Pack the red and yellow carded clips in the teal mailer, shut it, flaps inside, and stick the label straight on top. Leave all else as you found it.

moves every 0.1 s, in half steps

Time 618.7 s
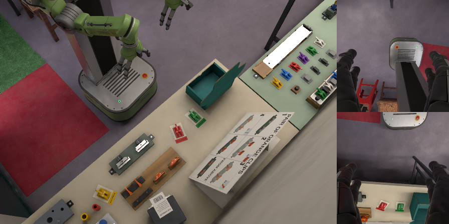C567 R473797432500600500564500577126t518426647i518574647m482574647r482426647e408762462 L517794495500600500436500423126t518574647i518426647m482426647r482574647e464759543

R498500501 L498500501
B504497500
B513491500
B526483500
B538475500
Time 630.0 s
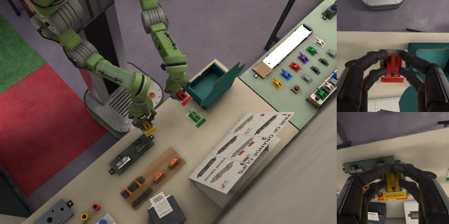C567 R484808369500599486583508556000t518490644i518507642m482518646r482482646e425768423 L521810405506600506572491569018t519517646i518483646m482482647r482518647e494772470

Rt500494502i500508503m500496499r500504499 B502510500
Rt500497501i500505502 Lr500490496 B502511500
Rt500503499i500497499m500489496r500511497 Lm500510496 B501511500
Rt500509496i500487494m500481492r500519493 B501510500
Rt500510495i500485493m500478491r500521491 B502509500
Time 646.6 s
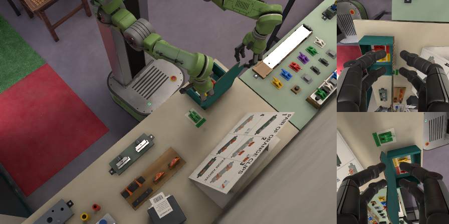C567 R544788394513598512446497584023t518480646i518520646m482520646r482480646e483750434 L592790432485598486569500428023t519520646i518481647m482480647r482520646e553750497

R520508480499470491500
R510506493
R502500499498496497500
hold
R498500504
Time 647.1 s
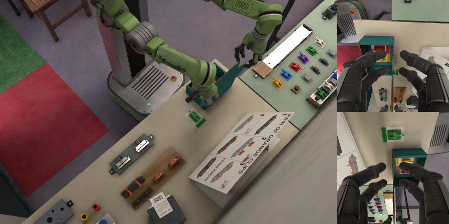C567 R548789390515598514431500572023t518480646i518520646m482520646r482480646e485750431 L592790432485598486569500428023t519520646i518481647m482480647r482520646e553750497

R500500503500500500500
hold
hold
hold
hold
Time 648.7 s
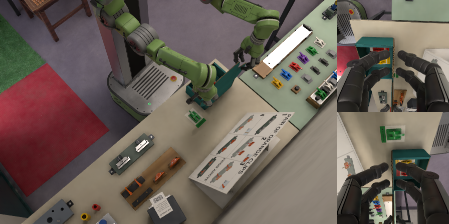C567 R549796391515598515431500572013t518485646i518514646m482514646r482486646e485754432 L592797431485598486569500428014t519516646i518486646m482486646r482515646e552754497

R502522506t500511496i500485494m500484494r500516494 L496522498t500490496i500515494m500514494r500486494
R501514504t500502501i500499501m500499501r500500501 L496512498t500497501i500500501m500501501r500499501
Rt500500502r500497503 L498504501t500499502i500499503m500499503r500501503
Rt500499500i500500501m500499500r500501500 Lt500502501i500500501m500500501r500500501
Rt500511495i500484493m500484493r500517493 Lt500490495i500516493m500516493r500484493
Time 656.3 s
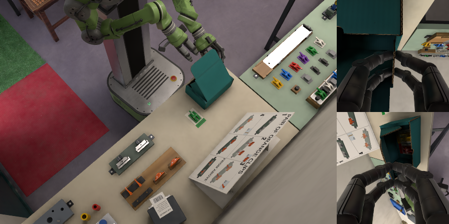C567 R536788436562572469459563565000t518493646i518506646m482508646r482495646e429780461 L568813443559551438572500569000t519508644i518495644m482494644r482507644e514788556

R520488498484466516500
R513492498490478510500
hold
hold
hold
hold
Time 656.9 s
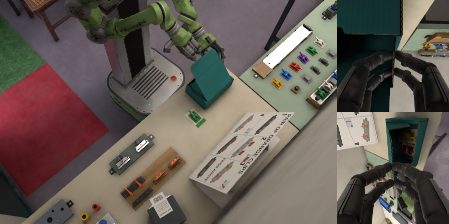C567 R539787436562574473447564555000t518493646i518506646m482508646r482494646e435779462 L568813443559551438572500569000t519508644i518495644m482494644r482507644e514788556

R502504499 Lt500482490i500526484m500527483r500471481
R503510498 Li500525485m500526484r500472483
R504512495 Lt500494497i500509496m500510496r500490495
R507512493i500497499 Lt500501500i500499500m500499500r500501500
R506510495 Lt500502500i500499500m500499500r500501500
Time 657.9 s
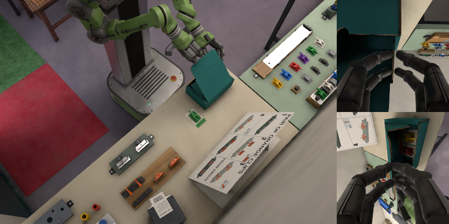C567 R540790434562574473447564556000t518494645i518504646m482507646r482495646e435780463 L566812446559551438572499569005t519512645i518491645m482490645r482511645e514788559

Ri500494497r500508497 L492478547500490500500t500502501i500494501m500495501r500504501
Rm500492497 L514482554502482499500t500502501i500495501m500496501r500503501
Rt500505498r500509497 L538488549508480501500i500497501r500502501
L555492535518484504500t500502501i500498501m500498501r500502501
Rt500506498i500493497m500490496r500510496 L557492508529494506500t500496499i500506498m500506498r500494498
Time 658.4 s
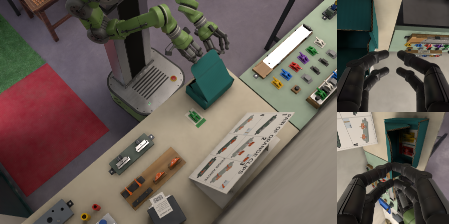C567 R540790434562574473447564555000t518494646i518504645m482507646r482496646e435780463 L574808457565557451563494577013t519515646i518485646m482486646r482515646e512785562

Rt500507497i500491496m500488495r500511495 L551492485539506509500t500499500i500501500m500501500r500499500
R498504501t500506498i500493497m500491496r500509496 L547490473545514512500t500495498i500508497m500508497r500492497
R497506502t500506498i500492497m500490496r500510496 L547490466548520515500t500488495i500517493m500517493r500483493
R495510506499500498500r500511495 L544492458546526516500t500499500i500502500m500501500r500498500
R493514507t500506497i500493497m500491496r500509496 L540496449545532514500t500495498i500507497m500508497r500492497
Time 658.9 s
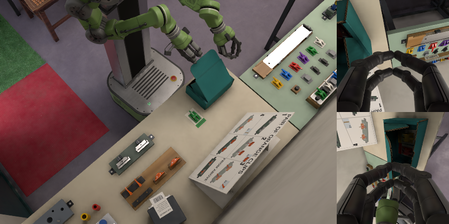C567 R540791435562573473448565555000t518494646i518504646m482507646r482496647e434780463 L585807450553578467575476561000t519508644i518495643m482494644r482507644e519786535

R490520510499500498500t500506497i500493496m500490495r500510495 L532502435543542508500t500504502i500495503m500496502r500504502
R489520513499500498500t500506497i500493497m500491496r500509496 L525510422541550505500t500503502i500494503m500495502r500505502
R489520513499498498500m500490496 L514516413538556505500t500501501i500499501m500499501r500500501
R490518510499498498500t500507497i500491496m500489495r500511495 L501518408534558505500t500501501i500497501m500498501r500502501
R491514509499500498500m500488495 L486518409531560505500t500497499i500505499m500504499r500495499
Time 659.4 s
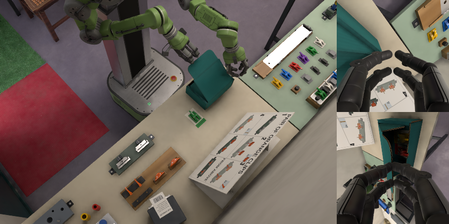C567 R537796438563572472448566554000t518495646i518504646m482507646r482496646e427780462 L589811427534592479594467506003t519511646i518491646m482491645r482509646e534778508

R495508506t500506498i500493497m500490496r500510496 L472518414527562507500t500500501i500498501m500499501r500501501
R498504504t500507497i500491496m500488495r500511495 L459518416526564508500t500497498i500505498m500504498r500495498
Rt500508496i500490495m500487494r500512494 L452518419523566508500t500502501i500498501m500498501r500502501
Rt501506497i500493496m500491496r500509496 L447520423520566510500t500501501i500498501
L449524429517562510500
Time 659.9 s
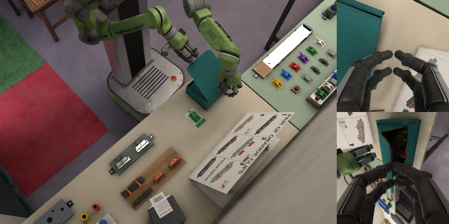C567 R536796438563572471449567554000t518494646i518505646m482507647r482496647e426780461 L579816408517598486584478451002t519510646i518492646m482491646r482508646e539766487

L458532442513550508500m500499501
Ri500492497 L468540459507536507500
L485544479502518503500
Rt500503499i500495499m500494498r500506498 L495544494
R498504504i500495498m500495498r500505498 L497534502497502500500
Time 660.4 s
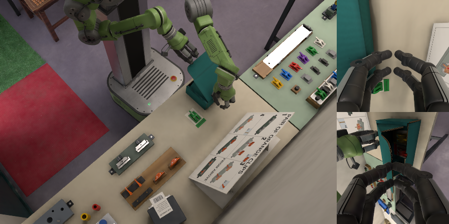C567 R536797438563572471449567554000t518494647i518506647m482507647r482495647e426780461 L573827398510599491569487429003t519510647i518490646m482490647r482509646e540761476

R498508504 L495520506
R500516503501500502500r500505497
R500522503502500503500t500503498i500496498 L497508507
R500524503505500504500t500504498i500493497m500491496r500508496 Li500498501m500497501
R501526502505500504500r500509496 Li500497501
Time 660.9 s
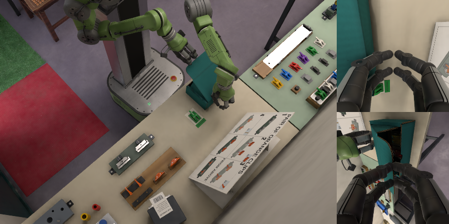C567 R535801439562574473447564556000t518496645i518506646m482507647r482495647e425780461 L572827398509599490568486428001t519510647i518492646m482493646r482509646e540762477

R503528500502500503500 Li500496501m500496501
R504528499i500492497m500491496 Lm500495501
R503528498495498496500 L496510505i500495502m500494501
R503528498490498490500 Lm500493502
R502524499483500483500i500489496r500509496 L496508505499500498500i500494502
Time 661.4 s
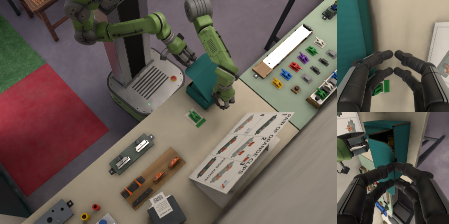C567 R535808439564571470449568553000t518498644i518507646m482507646r482495646e421780461 L573827398509599490568486428002t519510647i518492646m482493645r482509646e540761477

R503520500475500476500 L495508506496500495500m500492502
R504520499472498471500 L493504507493500493500i500494501m500492502
R506520498472498471500 L493500510491500491500m500492502
R508520497473498473500 L489494513489498488500i500495501
R509522496475498476500t500504499i500493497 L486490515484498484500m500492502
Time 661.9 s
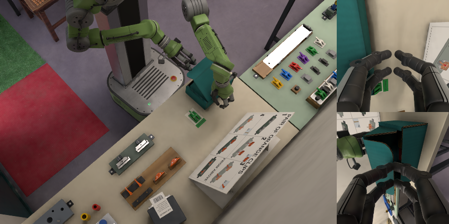C567 R536812438576549457465586536000t518495645i518504646m482507646r482495646e413779451 L572826398516597484567478430004t519510647i518490647m482491646r482509646e537766482

R514524492482498481500i500493497 L486488518483500483500
R519524489 L486488518482500481500m500493502
R523520481505500504500i500491496m500490496r500510496 L486488515482500481500i500497501m500494502
R524514478515500514500t500506497i500489495m500489495r500511495 L491492514483500483500
R520506480517500517500t501507496i500488494m500487494r500513494 L493496510480500482500i500499501m500496501
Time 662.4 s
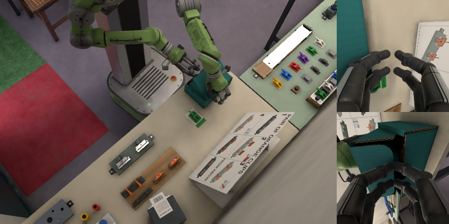C567 R541817433578545456468589534000t518495646i518506647m482507646r482496647e416782457 L570822401530590469562456435006t519510647i518488647m482488647r482509646e530775494

R515500487516500516500t501508496i500486494m500486494r500514494 L494498509479500481500m500497501
R508496494511500512500t501509496i500485493m500485493r500515493 L493500510478500476500i500501500
R503496500506498505500t500509496r500515492 L492504513476500473500m500498500
R496496505t500505498i500489495m500489495r500510495 L491508514474500474500i500501499m500498500
R493496510496500495500t500500499i500496498m500496498r500502498 L491510514476500478500m500498500
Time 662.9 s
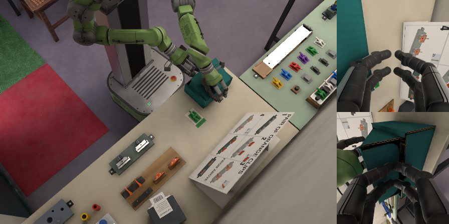C567 R542818432574555461461582541000t518496646i518507647m482507647r482496647e419782461 L569818401547573450551431448004t519510647i518490647m482490647r482509646e525782506

R486500518490500493500t500491501i500506500m500506500r500492500 L493510510483500483500
R480502524486500488500t500491501i500507500r500491500 L494514509489500488500
R479502522489500488500t500492501r500493500 L496514508494500492500
R484500516491500491500i500503500
R491498509r500499500
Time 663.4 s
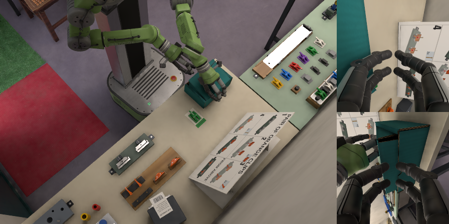C567 R538818437578545456468589533011t518486646i518513647m482513647r482487646e414780453 L568819402552566446546425452003t519510647i518491646m482490647r482509646e523785512

hold
Rt500501500i500499500
R501500502
hold
Li500498500
hold
R501500502
Li500497501
hold
R500500503
Li500497501m500497500
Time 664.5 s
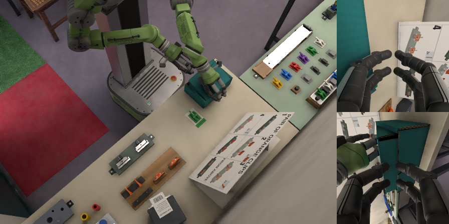C567 R538818437578544456468589533009t518487646i518512647m482513647r482487646e414780452 L568819402552566446546425452004t519510647i518490647m482490647r482509646e523785512

R492498499499502498500t500494500i500506500m500506500r500494500 L499504506500500500500
R474496492497504500500 L500496510505498504500
R455494478498508501500 L498482521510498510500
R437494457497514502500i500503500 L495468534516498516500i500500499
R438492438494516502500 L488462545520498520500i500502499m500502500
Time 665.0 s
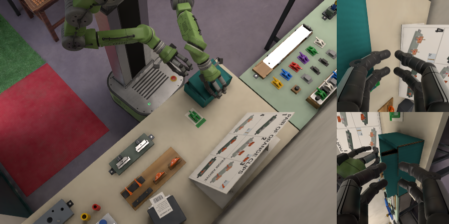C567 R529817432575544451470589534021t518482646i518518647m482519647r482481646e407776452 L568816406547574451551432447006t519510647i518488647m482487647r482509646e524784511

R456488426493518500500 L484464553521500522500
R485484417496518501500 L481470556522500521500
R509480410496518501500 L477476556524500522500
R527480401493518500500 L470484554525500524500
R540486398494518502500 L465496550526498526500
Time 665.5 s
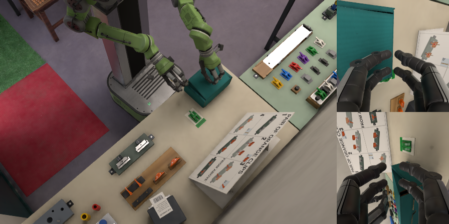C567 R526813409566542438474591534022t518481646i518519647m482519647r482481646e413778476 L561809420531589467562455436004t519510647i518490646m482490647r482510646e525779511

R548494392494518502500 L463516541525498524500
R549500391494520502500 L469538532521500519500
R549498391494520502500 L478550524515500514500
R552490394494520502500 L486550515509500509500
R547484407494518502500 L491542511i500499501
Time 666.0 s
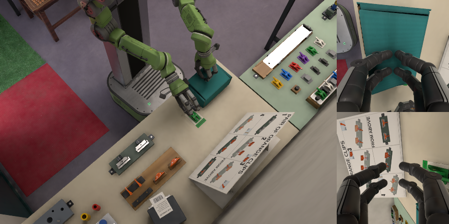C567 R537812382555539426479592533022t518481646i518519647m482519647r482481646e441788469 L554817428518597481568474431002t519510647i518491646m482492646r482510646e525778511

R539480430497514502500 L494530509
R526484457498510501500 L496514505t500499500
R513490483 L498492504502502499500i500496502
R503498498 L505474504503514498500m500495503
L515452507505530496500m500497502
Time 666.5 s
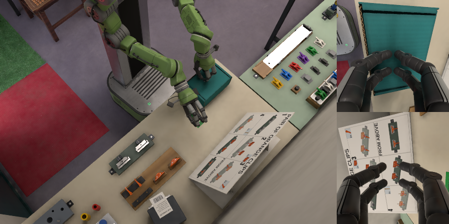C567 R544809368548538421481593532022t518481646i518519647m482519647r482481646e451790462 L554819429517597483565476428003t519509647i518490647m482490647r482510646e525779512

L527446513508546494500i500500501m500499500
L540448521511558492500i500501500m500501499
L549456527513564491500
L555464532513566491500
L559470534513568491500
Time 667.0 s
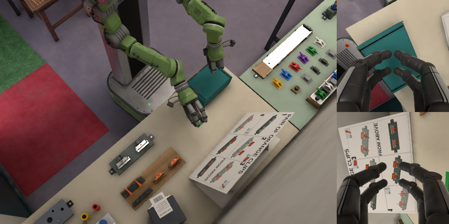C567 R544809368548538421481593532022t518481646i518519647m482519647r482481646e451790462 L565807434515598484519481404003t519509647i518490647m482490647r482510646e528772512

L561476533513570491500
L561480533513570491500
L562484534513570491500
L565488535511568492500
L565490535511568492500
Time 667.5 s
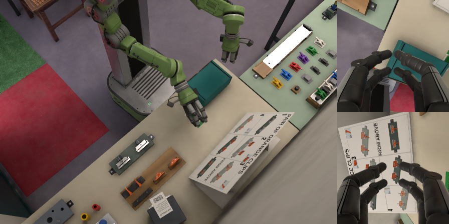C567 R544809368548538421481593532022t518481646i518519647m482519647r482481646e451790462 L582802443512598486457493410003t519509647i518490647m482490647r482510646e534766513

L554492530510558493500
L540494521508544494500
L524496512505526496500
hold
L500500503499502498500
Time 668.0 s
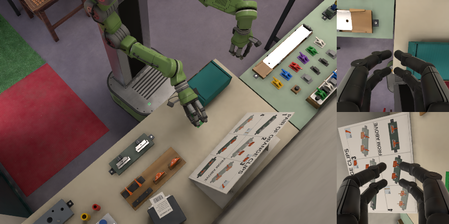C567 R544809368548538421481593532022t518481646i518519647m482519647r482481646e451790462 L591801447511599488429499430003t519509647i518490647m482490647r482510646e537762512

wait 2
L498498501
hold
R498498501 L500498503
L500498503
R497498502
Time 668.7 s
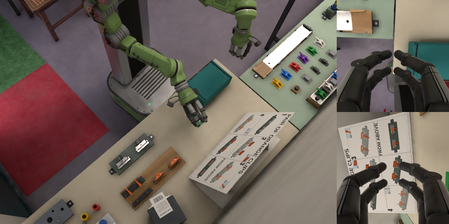C567 R544809368548538421481593532022t518481646i518519647m482519647r482481646e451790462 L591801448512598487429499430003t519509647i518490647m482490647r482510646e537763513

L498498501
hold
hold
B500495500
B500486500
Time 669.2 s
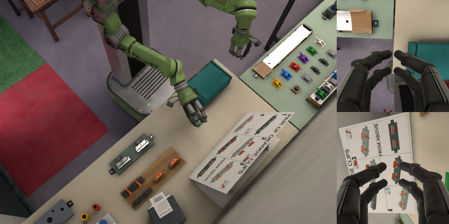C567 R543808368548538421481593532022t518481646i518519647m482519647r482481646e451790462 L591801447512598487429499430003t519509647i518490647m482490647r482510646e537763512

B500476500
L493496493502500499500 B500466500
B500457500
B500450500
L497500500 B500445500
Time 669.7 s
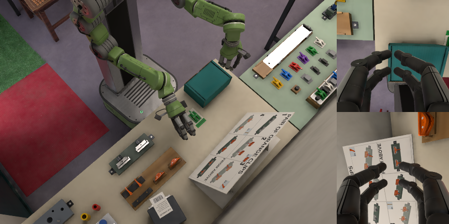C567 R529809351548538421481593532022t518481646i518519647m482519647r482481646e438790448 L577801430512599488429500430003t519509647i518490647m482490647r482510646e525762497

B500440500
B500438500
B500437500
B500438500
B500440500
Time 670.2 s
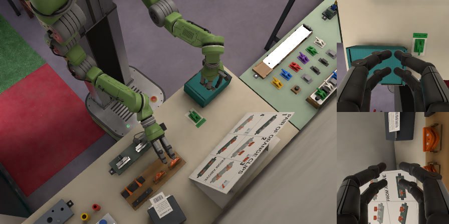C567 R510809328548538421481593532022t518481646i518519647m482519647r482481646e418790423 L558801408512599488429500430003t519509647i518490647m482490647r482510646e504763473

B500444500
B500448502
B500456501
B500466499
B500475499
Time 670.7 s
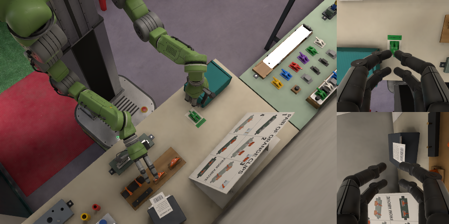C567 R492808308548538421481593533022t518481646i518519647m482519647r482481646e400789405 L540801387512598488429500430003t519509647i518490647m482490647r482510646e486763454

B500485500
hold
hold
hold
hold
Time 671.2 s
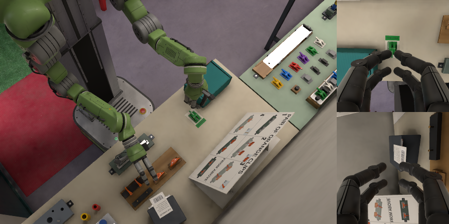C567 R493808307548538421480593532022t518481646i518519647m482519647r482481646e398790402 L541802386511599487429499430003t519509647i518490647m482490647r482510646e484763451

hold
L489498495
hold
hold
hold
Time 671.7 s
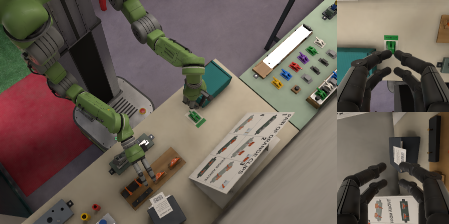C567 R492808306548538421481593532022t518481646i518519647m482519647r482481646e398789402 L540801386512599488429500430003t519509647i518490647m482490647r482510646e484762451

hold
R498510494
R501522484
R506538474
R511548465i500499500m500499500r500501500
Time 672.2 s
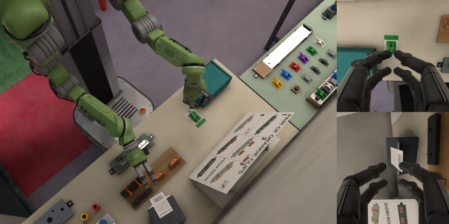C567 R494814303548538421481593532022t518481646i518519647m482519647r482481646e400790400 L539801386512598487429500430003t519509647i518490647m482490647r482510646e484762451

R515554462500498500500
R516548464t500499500r500501500
R513534466t500503499i500494498m500495498r500505498
R512518469t500501500i500499500m500500501r500500501
R510508476i500501500m500501500r500499500
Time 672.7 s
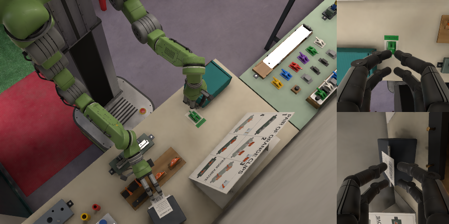C567 R499823294549537421480593532017t518483646i518516646m482517646r482483646e407791394 L540801386512598487429500430003t519509647i518490647m482490647r482510646e484763451

R506504484t500499501r500498501
Rm500501500
R499502498
R497502500
Rt500503500i500498500m500498500r500503500
Rt500505500i500496500m500495500r500505500
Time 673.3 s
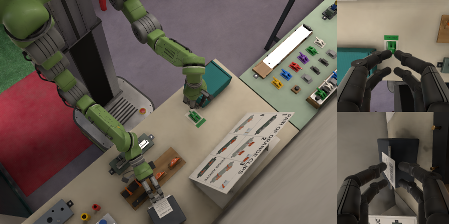C567 R500823292549538421480593532019t518483647i518518646m482518647r482482647e409791392 L540801386512598487429500430003t519509647i518490647m482490647r482510646e484763451

Rt500505500i500496500r500505500
Rt500505500i500496500m500495500r500505500
Rt500505500i500496500m500495500r500505500
Rt500505500i500496500m500495500r500505500
Rt500505500i500495500m500495500r500505500
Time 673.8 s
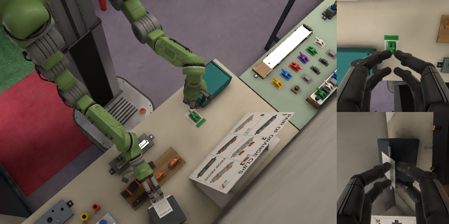C567 R500823292549538421480593532005t518491647i518512646m482510647r482490647e409791392 L540801386512599487429500430003t519509647i518490647m482490647r482510646e484763451

Rt500505500i500495500m500495500r500506500
Rt500502500i500495500m500495500
Ri500499499m500498499r500502499
Rt500506497i500494497m500492496r500507496
Rt500510495i500489494m500487493r500513493
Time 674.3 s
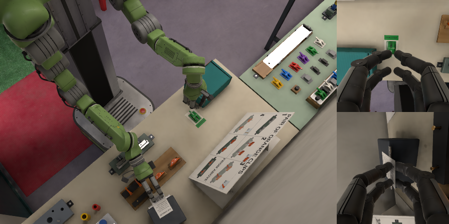C567 R500823292549537421480593532000t518493647i518508646m482508647r482493647e409791392 L540801386512598487429500430003t519509647i518490647m482490647r482510646e484762451

Rt500512494i500486493m500485492r500516492
R496502501t500511495i500487494m500486493
R494500502
R491494509r500514493
R487478527502498499500
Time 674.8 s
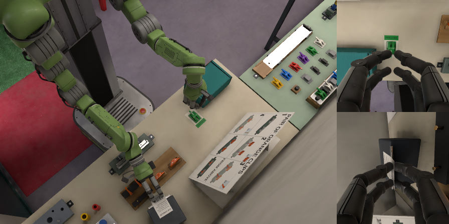C567 R500822292548537421480593532000t518495646i518507645m482506646r482494646e409791393 L540801386512599488429500430003t519509647i518490647m482490647r482510646e484763451

R482460550502496499500
R480450578499492498500
R479454601500490500500
R483466616500488500500
R486474621500488500500
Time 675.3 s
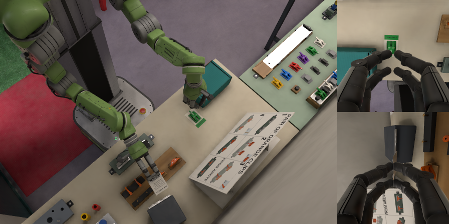C567 R496812315554538425478592531000t518495646i518507645m482506646r482494646e395789403 L539801386512598487429500430003t519509647i518490647m482490647r482510646e484762451

R490482623499488498500
R490486626499488498500
R491488627499488498500
R491490627500488500500
R492494626502488499500
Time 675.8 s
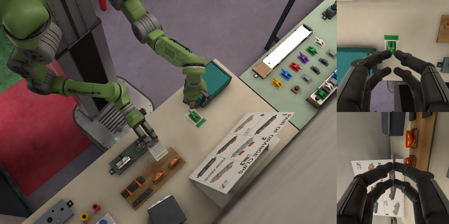C567 R494808345560538430475593528000t518495646i518507645m482506646r482494646e376785400 L540801386512599488429500430003t519509647i518490647m482490647r482510646e484762451

R493496621500490497500
R496498597499492498500
R498498568500494500500
R499500536
R498502514
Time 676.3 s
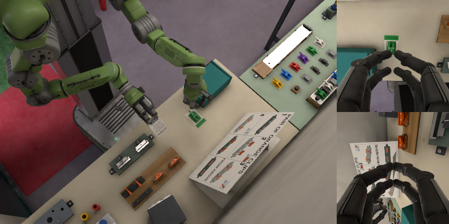C567 R493806370565537434474593527000t518495646i518507645m482506646r482494646e376785389 L540801386512599488429500430003t519509647i518490647m482490647r482510646e484762451

hold
hold
hold
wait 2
R494504499
hold
